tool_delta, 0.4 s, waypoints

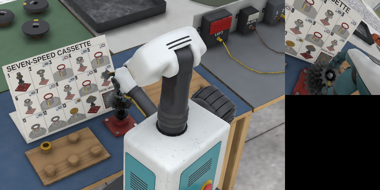R -43 1138 1349, -3 100 1, -35 -2 94, 57, tips 15 10 125, 24 82 126, 6 82 125, -10 41 60, -22 40 55. Base. Camera 1296, 2 65 76, 100 -3 0

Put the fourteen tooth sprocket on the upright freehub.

R499500502500501500485t500504500i500499500m500497500r500500500l500500500 B500500500
